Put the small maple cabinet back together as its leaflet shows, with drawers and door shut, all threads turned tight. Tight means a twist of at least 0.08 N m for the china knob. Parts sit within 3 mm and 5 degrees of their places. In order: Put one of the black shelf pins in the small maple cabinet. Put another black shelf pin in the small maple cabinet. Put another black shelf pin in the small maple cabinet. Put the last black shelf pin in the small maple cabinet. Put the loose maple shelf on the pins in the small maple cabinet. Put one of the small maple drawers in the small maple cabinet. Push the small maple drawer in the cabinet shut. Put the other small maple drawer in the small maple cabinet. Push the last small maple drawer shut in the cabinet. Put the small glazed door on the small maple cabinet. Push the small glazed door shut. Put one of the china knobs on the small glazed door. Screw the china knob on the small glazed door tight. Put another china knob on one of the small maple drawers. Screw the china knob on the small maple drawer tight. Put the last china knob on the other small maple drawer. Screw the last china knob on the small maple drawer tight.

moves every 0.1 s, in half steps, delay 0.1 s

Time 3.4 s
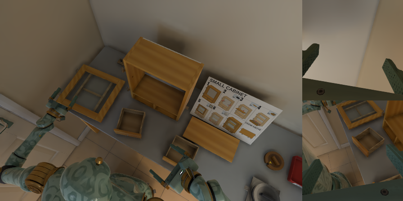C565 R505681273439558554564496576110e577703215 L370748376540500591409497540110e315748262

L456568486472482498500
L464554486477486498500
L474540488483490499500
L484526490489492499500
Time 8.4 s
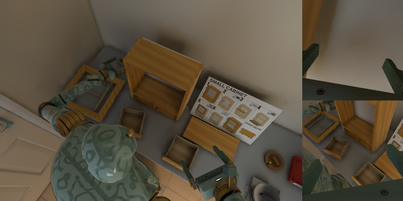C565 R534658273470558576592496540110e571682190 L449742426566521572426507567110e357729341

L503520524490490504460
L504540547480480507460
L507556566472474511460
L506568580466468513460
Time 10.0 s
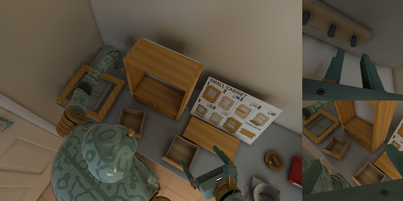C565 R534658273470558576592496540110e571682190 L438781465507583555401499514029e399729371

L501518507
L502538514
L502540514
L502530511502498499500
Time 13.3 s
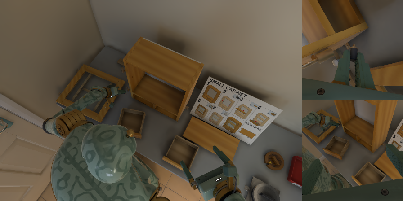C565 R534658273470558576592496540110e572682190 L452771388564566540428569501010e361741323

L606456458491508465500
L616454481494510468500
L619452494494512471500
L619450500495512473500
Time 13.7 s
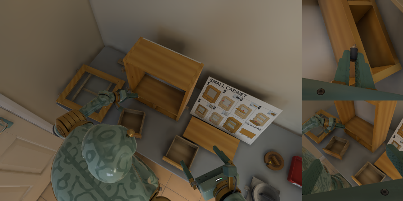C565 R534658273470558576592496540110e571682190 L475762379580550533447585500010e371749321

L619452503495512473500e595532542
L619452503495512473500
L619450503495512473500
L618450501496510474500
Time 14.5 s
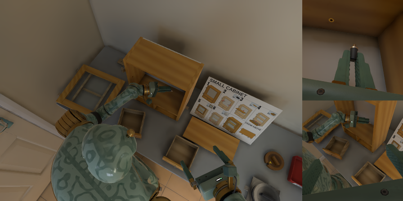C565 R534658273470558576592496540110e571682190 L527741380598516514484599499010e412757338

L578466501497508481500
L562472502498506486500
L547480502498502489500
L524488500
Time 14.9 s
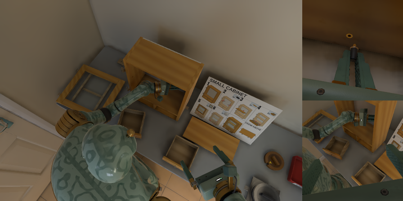C565 R534658273470558576592496540110e571682190 L543734380600504508497600498010e426754343

L506496500499500498500
hold
L498500501
hold
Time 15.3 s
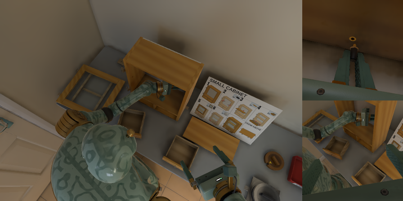C565 R534658273470558576592496540110e571682190 L545733380600502508498600497010e429753343

hold
L506494498
L512490495502500499500
L513492494
L512496492
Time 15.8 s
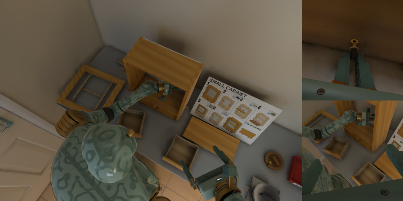C565 R534658273470558576592496540110e571682190 L546732379600502508498600497010e430753343

L512498492e515502490
L512500492
L515500490
L516498488
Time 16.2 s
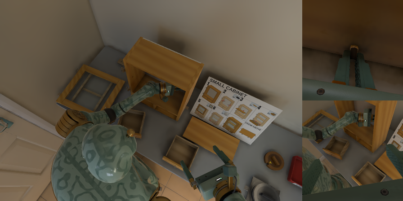C565 R534658273470558576592496540110e572682190 L549732378600502509498600497010e433753341

L518498487
L522498486
hold
hold
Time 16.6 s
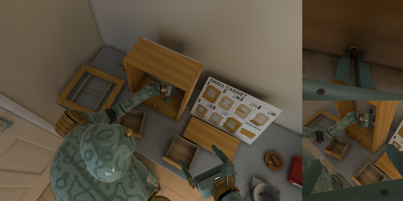C565 R533658273470558575592496540110e572682190 L550732378600502509498600497010e434753341

L509498492
L499498498
L499498498
hold
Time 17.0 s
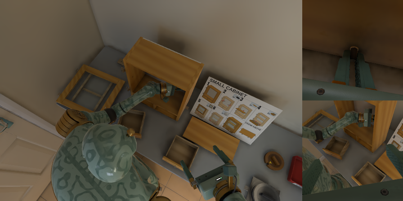C565 R534658273470558576592496539110e571682190 L550732378600502508498600498010e434753341

hold
hold
L502498496500500500518
hold
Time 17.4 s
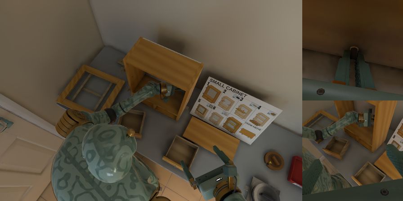C565 R534658273470558576592496540110e571682190 L550732378600502509498600498010e434753341

hold
hold
L493500501
L467500499
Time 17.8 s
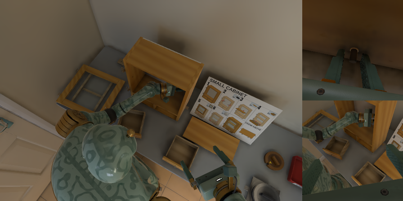C565 R534658273470558576592496540110e571682190 L550732377600502509498600497028e434753341

L436500497500498500500
L406504499506492500500
L388508505511486504500e411528461
L380510509514480504500
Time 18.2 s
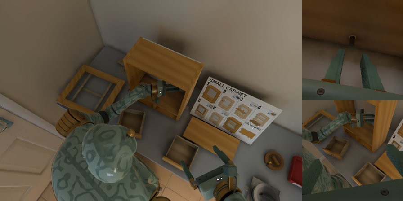C565 R534658273470558576592496540110e571682190 L534733378599502513498600500028e423756339

L376514510515478505500
L374514511515478505500
L374514511517476504500
L374514511517476504500
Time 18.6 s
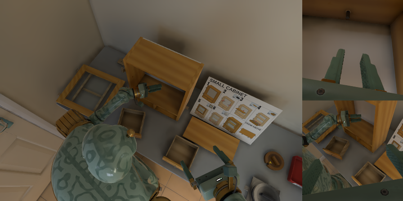C565 R534658273470558576592496540110e572682190 L506736380595504530493599510028e401760328

L377514511517476504500
L376514513517476504500
L373516515517476507500
L376520525516478512500
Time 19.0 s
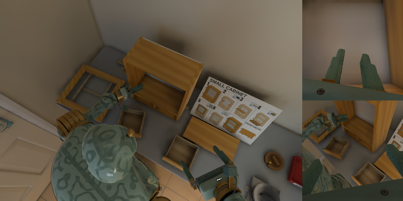C565 R534658273470558576592496540110e572682190 L479739383588503547486597521028e378755315

L387528540514480519500
L412540566512486532500e454462511
L436552590508492546500e481480548
L463560607503498556500
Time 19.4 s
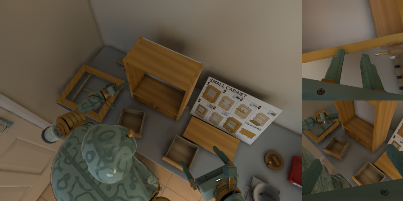C565 R534658273470558576592496540110e571682190 L457746394581515557464589528028e361743312

L481562612499500559500
L486560612499502559500
L486558615497504561500
L485558614497504561500
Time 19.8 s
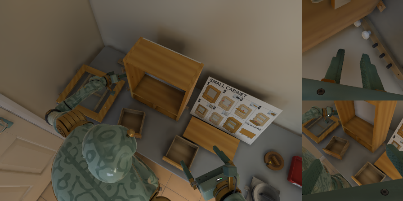C565 R534658273470558576592496540110e572682190 L453760417568547555431566529028e362739335

L481556615498502562500e562466608
L480552611499502559500e580482589
L483550605499502557500
L487544591498502549500
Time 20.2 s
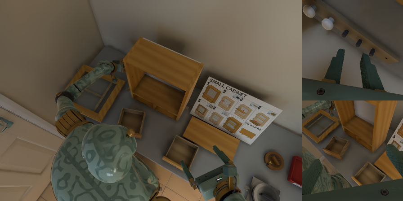C565 R534658273470558576592496540110e571682190 L450773442543573553410531530028e375731358

L489534576497502542500
L492526558498502534500
L496518541500502524500
L498510523502502514500
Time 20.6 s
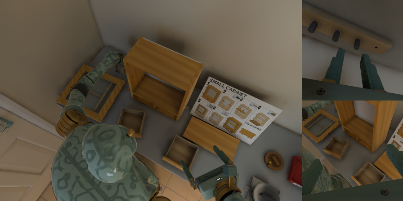C565 R534658273470558576592496540110e571682190 L448780457521584551405504532028e394730369

hold
hold
hold
L502520506
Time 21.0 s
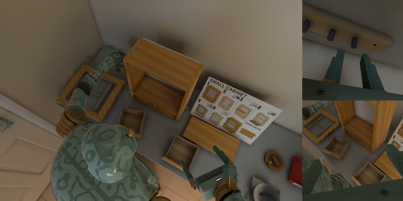C565 R534658273470558576592496540110e571682190 L448781459518584551406500533028e398729371

L503538513
L505538515500498500500
L504528510
L501516504
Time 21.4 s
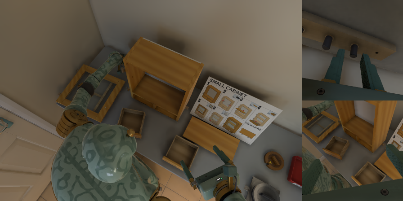C565 R534658273470558576592496540110e571682190 L449788462517584551405500532028e403730371

L500504500500500500500
hold
hold
L498498501500500500472
hold
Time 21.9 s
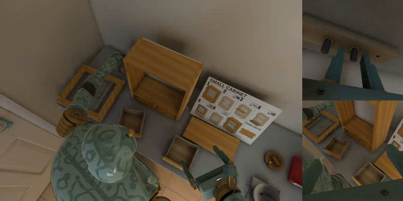C565 R534658273470558576592496540110e571682190 L449789462517584551405500532028e405730372

hold
hold
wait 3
L499494498
L499484498
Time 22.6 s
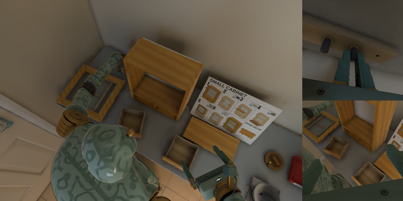C565 R534658273470558576592496540110e571682190 L449789462517584551405500532010e405730372

L500474500
L502468496
L500468476496500495500
L499470450492502491500
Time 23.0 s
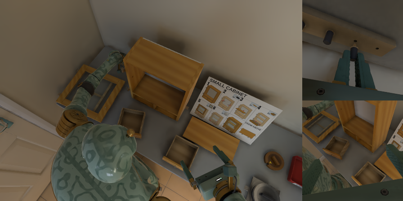C565 R534658273470558576592496540110e571682190 L449784462517584551405500532010e403729372

L501476419488502484500
L502484392483502478500
L502486377481502475500
L503488375479502476500
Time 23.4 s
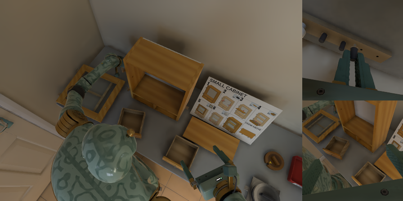C565 R534658273470558576592496540110e571682190 L449779445527585544406513532010e387731366

L505488374479504476500
L505488374481504475500
L503488375481502475500
L505486371478502474500
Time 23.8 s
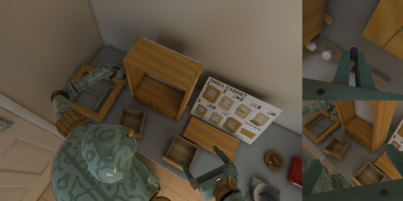C565 R534658273470558576592496540110e571682190 L449776419543584532411534530010e368727357

L510484375479504473500e447494442
L521480378479504470500e459510435
L546470391481502466500e483524444
L572460409483502465500e506538461
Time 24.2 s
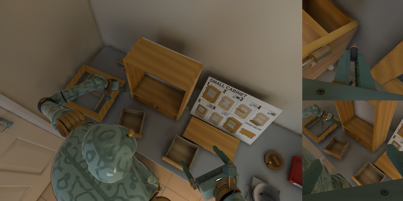C565 R534658273470558576592496540110e572682190 L451772392560577520421556525010e356726344

L594454431486502462500
L608450454488500462500
L613446465490500464500
L613446468490500464500e580568497
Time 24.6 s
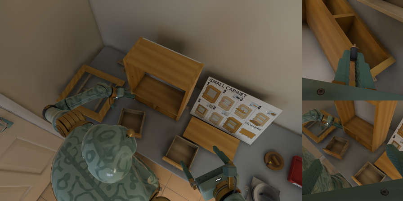C565 R534658273470558576592496540110e572682190 L470762376579560512439577518010e362736339

L614446470491500463500e590570488
L613446471491500463500e596562485
L614444470491500463500e602556480
L611444470491500465500e607550476
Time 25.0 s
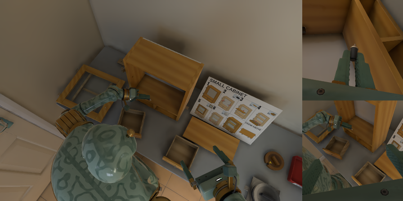C565 R534658273470558576592496540110e572682190 L495750370592538508462592512010e381750338

L607448471491500465500e604540473
L601452473492500467500e598528473
L590456475494500471500e587518475
L574462478495500476500e572512480
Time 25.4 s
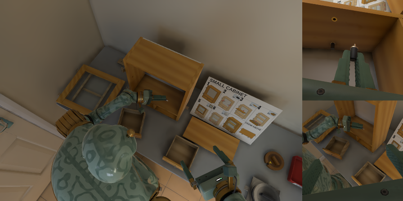C565 R534658273470558576592496540110e572682190 L519739364599513506486599506010e403759333

L556470486494500481500
L542478490495500485500
L523488493
hold
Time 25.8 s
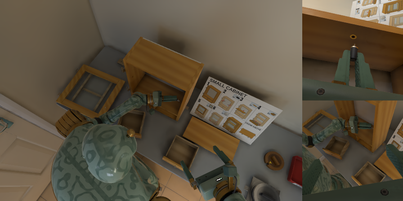C565 R534658273470558576592496540110e572682190 L532732360600499506501600502010e416760330

hold
hold
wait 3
L498502501
hold
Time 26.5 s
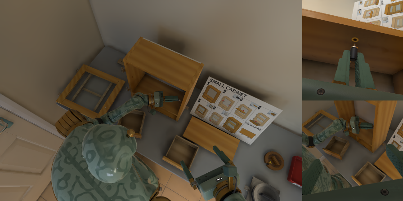C565 R534658273470558576592496540110e572682190 L533732360600498506502600502010e417760329

L499500498
hold
hold
L507496496
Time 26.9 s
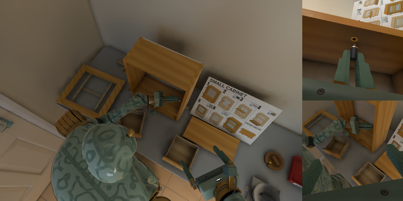C565 R534658273470558576592496540110e572682190 L533732360600498506502600502010e417760329

L515496495
L516498494
L512498492
L512498492
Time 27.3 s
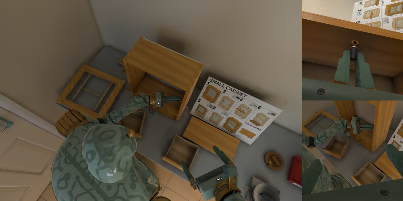C565 R534658273470558576592496540110e572682190 L535732359600498506502600502010e419760329

L513498491
L516498488
L516498488
L519498486
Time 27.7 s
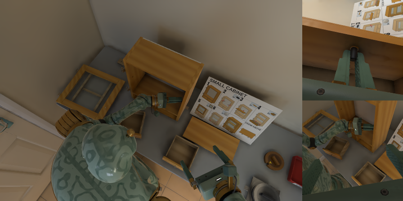C565 R534658273470558576592496540110e572682190 L537731358600498506502600502010e422760327

L525500483
hold
L521498484
L511498491
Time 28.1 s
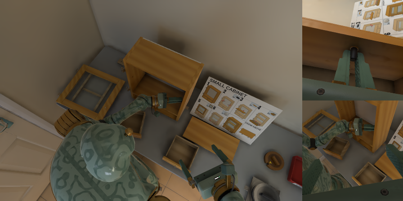C565 R533658274470558575592496540110e572682190 L538731358600498507502600502010e423760326

L502498496
L500498497
hold
hold
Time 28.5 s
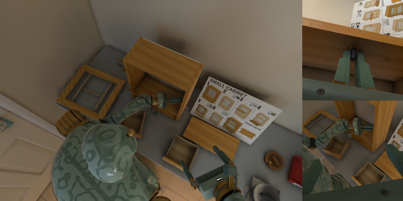C565 R534658273470558576592496540110e572682190 L538731358600498506502600502010e422760327

hold
L502500499500500500500 B500500500
hold
hold
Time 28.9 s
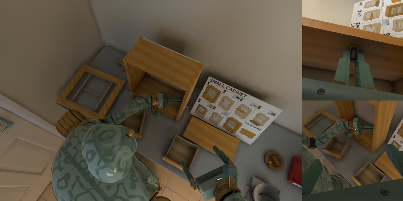C565 R534658273470558576592496539110e572682190 L538731358600498506502600502010e422760327

hold
L502500499500500500518
hold
hold
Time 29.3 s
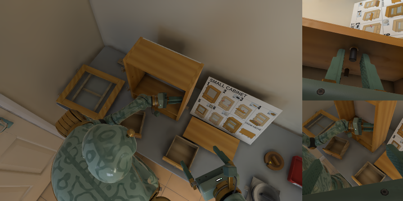C565 R534658273470558576592496539110e572682189 L538732357600498506502600501028e422760327

L497498500
hold
L475500498
L444504496498502501500
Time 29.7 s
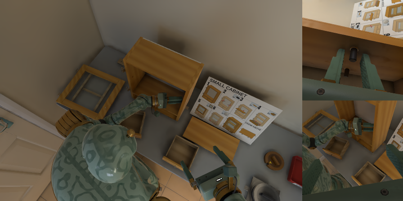C565 R534658273470558576592496539110e572682190 L537731357600498506502600501028e422760327

L415516500491504514500
L395528507484504527500
L387540511481506535500
L384546513479508540500e390464548
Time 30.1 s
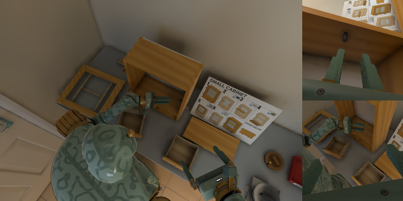C565 R534658273470558576592496540110e572682190 L517736358599512504488599493028e406760329

L385548520483510539500e387450550
L388550526490510535500e391438545
L390550535498510528500e393432532
L391550542506512522500e404434517
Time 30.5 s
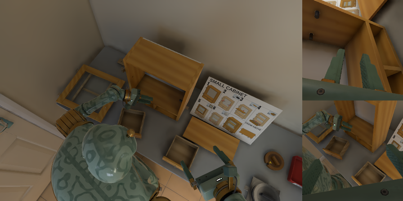C565 R534658273470558576592496540110e571682189 L493747363592538495461591485028e382750338

L393550545509512519500e420440506
L395550547510512518500e434446497
L396550548512512516500e447454491
L397550550513512515500e460464490
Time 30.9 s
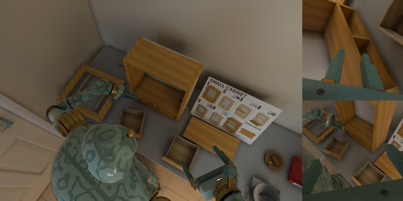C565 R534658273470558576592496540110e572682189 L470758372585551490448585495028e364737339

L402552561517512520500e473468502
L415550576523510523500e487472519
L441544597529510528500e508478543
L468538613536510532500
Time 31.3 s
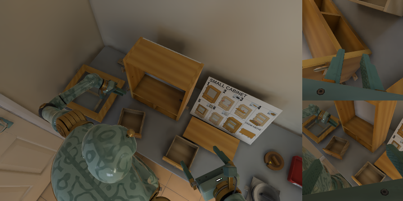C565 R534658273470558576592496540110e571682189 L450770387576565491436576512028e357730340

L493530623542508533500
L508524628543506531500e559502568
L517518629543506531500e574512560
L519516629544506533500e583516555
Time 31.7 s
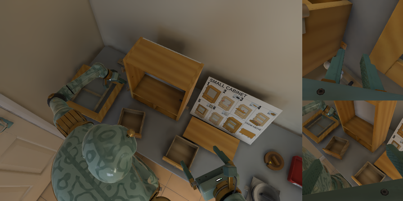C565 R534658273470558576592496539110e572682190 L450776413558581508423552536028e367728354

L520514626543504531500e586516547
L520512620542504530500
L517510605536504527500
L515508590532504522500
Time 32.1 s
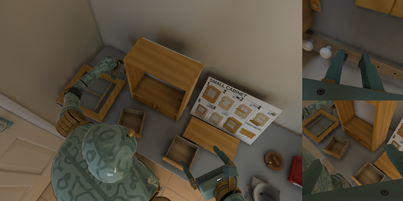C565 R534658273470558576592496539110e572682190 L454780439540586531417521551028e385731364

L511506570526504517500
L509504553520502514500
L506500532514500509500
L503498513
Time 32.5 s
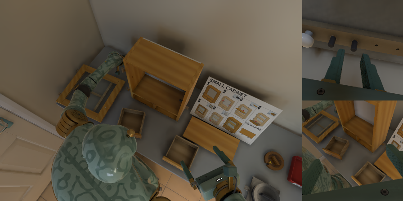C565 R534658273470558576592496539110e572682190 L457781453531584544417501556028e398731369

hold
hold
L505520506505500496500
L509536513510500494500
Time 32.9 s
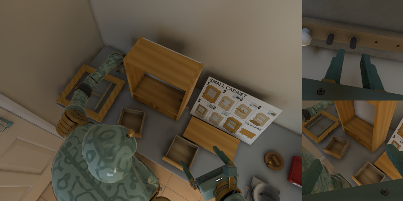C565 R534658273470558576592496540110e572682190 L457781454531583546417500555028e399731370

L509538513510500494500
L508530509506498495500
L504516505505498496500
hold
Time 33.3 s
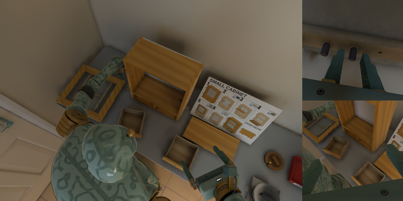C565 R534658273470558576592496539110e572682190 L459789456534579551417500555028e402734368

hold
hold
L500500500500500500472
hold
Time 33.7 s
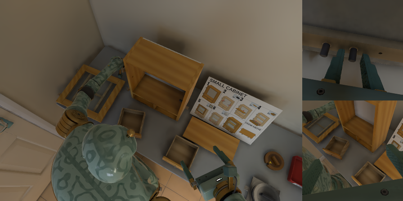C565 R534658273470558576592496540110e572682190 L459789457534579551416500555028e402734368

hold
hold
hold
hold
